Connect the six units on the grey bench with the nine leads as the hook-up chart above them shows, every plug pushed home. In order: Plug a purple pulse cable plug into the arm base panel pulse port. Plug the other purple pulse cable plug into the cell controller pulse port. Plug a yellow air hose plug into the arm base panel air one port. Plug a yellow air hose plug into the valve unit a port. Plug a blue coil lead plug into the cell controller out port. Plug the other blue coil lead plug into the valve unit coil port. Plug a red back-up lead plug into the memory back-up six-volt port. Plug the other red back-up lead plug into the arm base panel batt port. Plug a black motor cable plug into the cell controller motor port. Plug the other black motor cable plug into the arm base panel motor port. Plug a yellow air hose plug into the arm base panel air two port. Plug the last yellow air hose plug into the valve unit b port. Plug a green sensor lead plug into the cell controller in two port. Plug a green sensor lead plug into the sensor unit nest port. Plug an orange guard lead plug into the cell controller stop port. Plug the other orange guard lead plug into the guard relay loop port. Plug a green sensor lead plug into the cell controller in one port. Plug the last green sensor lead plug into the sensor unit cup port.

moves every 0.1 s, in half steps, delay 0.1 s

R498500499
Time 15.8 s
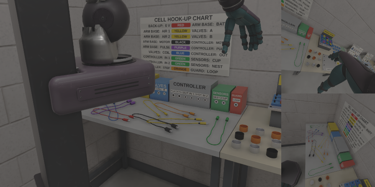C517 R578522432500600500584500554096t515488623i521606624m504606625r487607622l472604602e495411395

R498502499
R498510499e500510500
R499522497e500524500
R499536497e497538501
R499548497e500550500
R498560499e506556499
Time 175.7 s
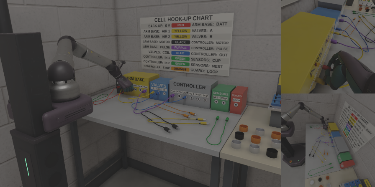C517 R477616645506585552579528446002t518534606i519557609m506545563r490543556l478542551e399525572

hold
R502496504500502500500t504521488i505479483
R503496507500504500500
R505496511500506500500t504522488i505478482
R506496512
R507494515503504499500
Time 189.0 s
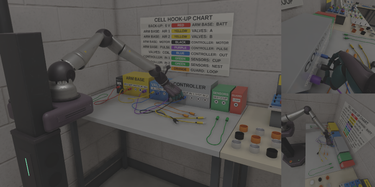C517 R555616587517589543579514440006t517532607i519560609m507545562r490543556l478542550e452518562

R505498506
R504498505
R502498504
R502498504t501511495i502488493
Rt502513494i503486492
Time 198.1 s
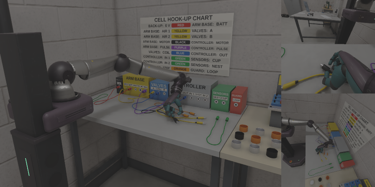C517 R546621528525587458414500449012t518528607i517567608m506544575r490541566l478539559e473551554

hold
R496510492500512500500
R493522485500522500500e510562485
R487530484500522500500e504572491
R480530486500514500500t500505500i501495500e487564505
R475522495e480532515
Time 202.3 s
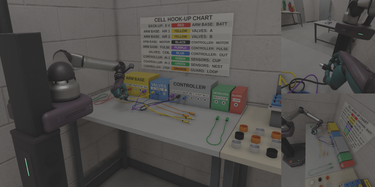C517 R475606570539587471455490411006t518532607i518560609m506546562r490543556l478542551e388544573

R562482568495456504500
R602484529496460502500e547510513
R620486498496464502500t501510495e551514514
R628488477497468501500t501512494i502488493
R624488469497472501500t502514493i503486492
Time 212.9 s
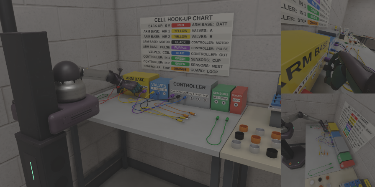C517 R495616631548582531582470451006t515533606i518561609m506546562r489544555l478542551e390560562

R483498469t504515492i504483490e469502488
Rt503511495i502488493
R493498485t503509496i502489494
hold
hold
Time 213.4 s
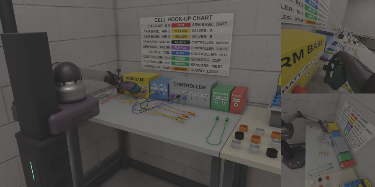C517 R493616627548582531582470451006t516533606i518561609m506546562r489544555l478542551e386560561

hold
hold
hold
R502498504505502496500
R505496511509504494500
R506496516513504492500
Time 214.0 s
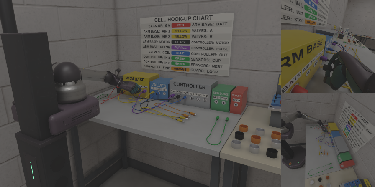C517 R493616628549581532581470450006t516532606i518561609m506546562r489544555l478542551e386561561

R506494516513504492500
R506496512
R506496509
R507496507
R508498506
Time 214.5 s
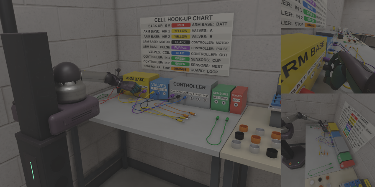C517 R494616631553578535579470447006t516532606i518561609m506546562r489544555l478542551e388564561

R507498505
R505498506
R504498505
R504498505
hold
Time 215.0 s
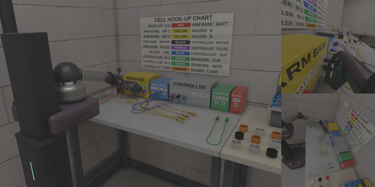C517 R495616632553578535579470447006t516532606i518561609m506546562r489544555l478542551e389564562

Rt502511495i502487493
Rt503513494i503486492
Rt503515492i503484490
Rt503517491i504482489
Rt503518490i502481487
Rt503519490i500480487
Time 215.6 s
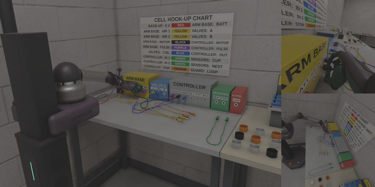C517 R496616632553577535579470447006t516533606i520561609m506546562r489544555l478542551e390564562

Rt504521489i503479486
R501498506t504522487i503477484
R503498509502502501500i504477484
R504498512502504501500
R505500513500506500500
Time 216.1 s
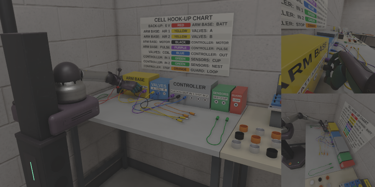C517 R496615633553577535579470446006t515533606i518561609m506546562r489544555l478542551e391564562

R505500513500504500500
R506498516
R505498518
R504496519500500500500
R504500519
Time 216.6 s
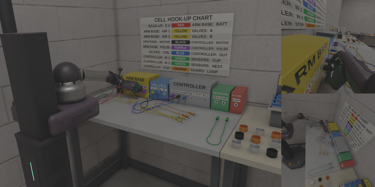C517 R497615635554577533577470444005t514533606i518561609m506546562r489544555l478542551e394565563

R503502517
R503502514
R505502513
R506500512
R506496512
R504496505500494500500
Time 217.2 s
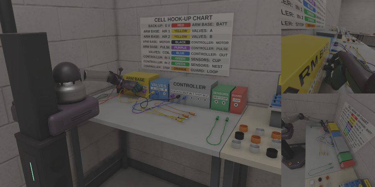C517 R497616635554577533577470443005t514534605i518562609m506546562r489544555l478542551e395565564

R499498497500490500500
R498498496500490500500
hold
R499498497
hold
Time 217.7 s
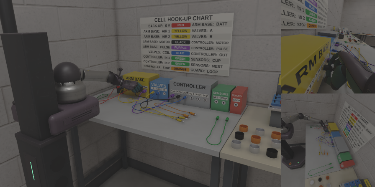C517 R497616635553577535579470446005t515533606i518561609m506546562r489544555l478542551e393564563

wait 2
R499498497t505518490i504481487m500499502r500499502l500499501
R498496496t504506497i502493494m500499506r500499503l501498504
R499492494t502495500i499504498m500497509r501497508l501497507
R498474489t502492502i499507499m500500507r501498509l501499504
R500454478501504503500t502493501i499506499m500500506r500498508l500500502
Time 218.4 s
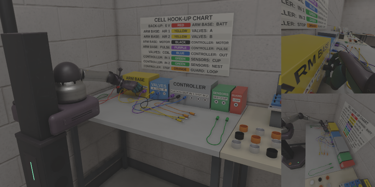C517 R497615635553577535579470447009t517529606i518564607m506543570r490541562l478540556e392564563

R511444449502514504500t499486502i498515500m500500502l500500502
R524444419503526507500t497483509i498516509m500500503l500500502
R540452394503536509500t496485509
R550462379503542509500t498492507i500507508l500500501
R557474372505544511500t500497503i500503503r500500499e516466509
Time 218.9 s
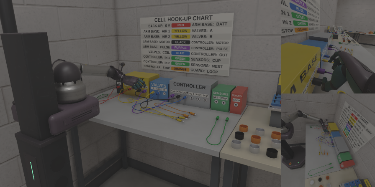C517 R502605620554579528571474434039t514510616i515583617m506544574r490540567l478540558e389554563

R564484369505546511500t500499501e528474512
R567490369505546511500t501499500l501500501e537478516
R571494369506546509500e546482518
R570496371506546509500
R573498371509546508500l500499501
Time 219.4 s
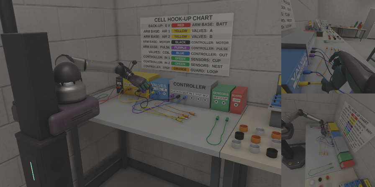C517 R515603594555582514549481415041t515508617i515585618m506544574r490540566l479540559e396549565

R571498369509546508500
R573498371509544508500
R571498369509544508500
R572498372510544507500
R571500369510544507500
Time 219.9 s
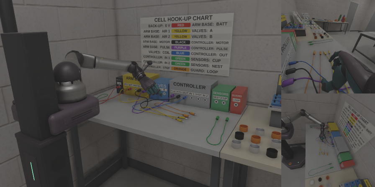C517 R529603569553585502522489403041t515508617i515585618m506544574r490540566l478539560e411545569

R572504372511544505500e600494506
R570514371511546505500
R568528374511546505500
R565544379509544504500
R557558391510540502500
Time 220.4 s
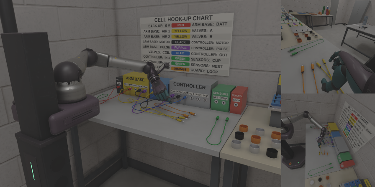C517 R543607544549587493491497400041t515508617i515585618m506544574r490540566l478539560e432544569

R543564418509530501500
R525562447506520502500
R511544474
R504524488
hold
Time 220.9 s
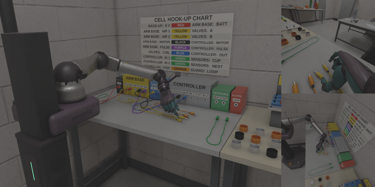C517 R548617533547588489477500403041t515508617i515585618m506544574r490540566l478539560e443549567

hold
hold
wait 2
R497502493500514500500
R495504489500530500500
R490508483500550500500
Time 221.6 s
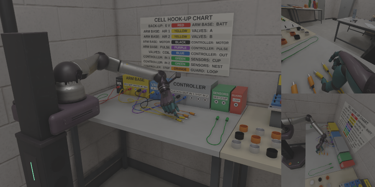C517 R548618532546588486472500404041t515508617i515585618m506544574r490540566l478539560e445550567

R488510479500564500500
R487512476500570500500
R488512475500570500500e583522468
R489514478500560500500
R491516482500546500500
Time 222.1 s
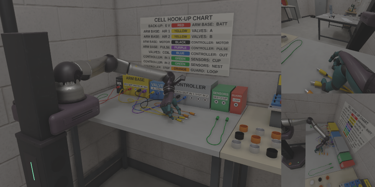C517 R545620527537587468433500425041t515508617i515585618m506544574r490540566l478539560e459553562

R492522490502528501500
R496526495
R505526503
R513520509500502500500
R522510518
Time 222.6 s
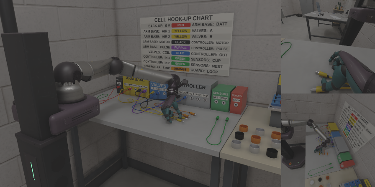C517 R545625527532588464425500434041t515508617i515585618m506544574r490540566l478539560e464556559

R525502520
R519486515
R510474507
R503472499
hold
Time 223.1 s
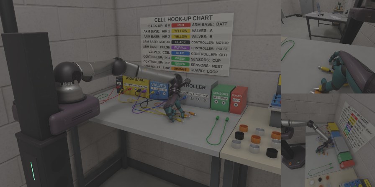C517 R548623530532587463425500434041t515508617i515585618m506544574r490540566l478539560e468555557

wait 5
R498500499
hold
hold
R498476499t500509492i501488490
R498456499t501512490
R504458501t501511491i501490491
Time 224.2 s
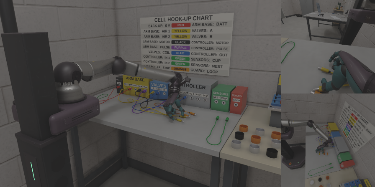C517 R548621530532587464425500434032t516513613i516578613m506544574r490540566l478539560e467553558

R507482500t501508496i501494497
R509516501t501509499i501494500
R506536502i501495500
R502536501t500501500i500499500
Rt500501498i501493497m500500498r500501499l501500498
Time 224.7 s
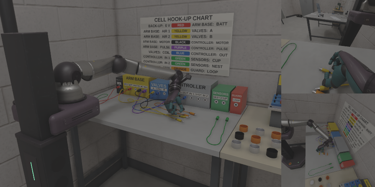C517 R550620530532587463425500434014t517527607i517568608m506544574r490540566l478539560e469554557

R499508497t500499500i500498500m500499500r500501500l501500500
Rt500501499i500497499
Rt501510497i501491497m500500498r500500498l500501498
Rt501501500i500501500m500501500r500500501l500501500
Rt500499501i499503501l500500501
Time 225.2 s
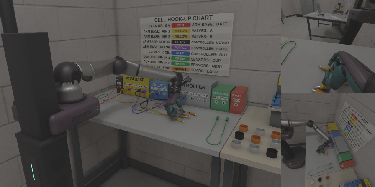C517 R550622530532587464425500434006t517531605i518561605m506543573r490541565l479539559e469555557

Rm500500502l500500501
hold
hold
R495512494
R491526492500502500500t500505500i500496500e496522499
R491536492
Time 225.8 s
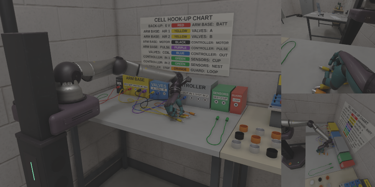C517 R549623530532587464425500434012t517528606i517566607m506543574r490541566l479540559e469556557

R495536494i500496500
R498526496i500495500
hold
Rt500501500i500495500
R498502499t500502500i500495500
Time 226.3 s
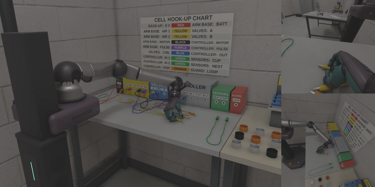C517 R549628529532587463424500435003t517533606i518560608m506543574r490541566l479540559e469559556

Rt500503500i500497500
Rt500501499i500498499r500500499
Rt501504498i501495497m500500498r500500498l500500498
Rt501507496i502492496m500500497r500500497
Rm500500497r500500497l501500497
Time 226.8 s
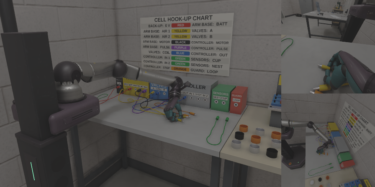C517 R549629529532587463424500435001t518534606i519557607m506543573r490541565l478540558e469559556

Rt500506497m500500497r500500497
Rt500504499i500496498m500500497r500500497l501501498
Rt500503499m500500497r500500497l500500498
R498486499t500506498i500494497m500500497r500500497l500500498
R497464501t501510496i502491495m500500497l500500498
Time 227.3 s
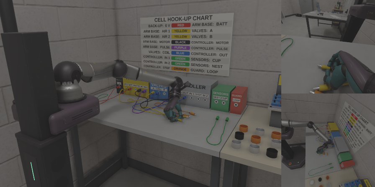C517 R549629529532587463424500435001t518534606i519557608m506543568r490540561l479540555e469559556

R489436512500490500500t501510495i502490495m500500497r500501497l500501498
R475416529503476499500t501509496i501491496m500500497l500501498
R457406551503462499500m500501498l500501498
R442402569503450499500m500501498r500501498
R430410583503442499500e351440550
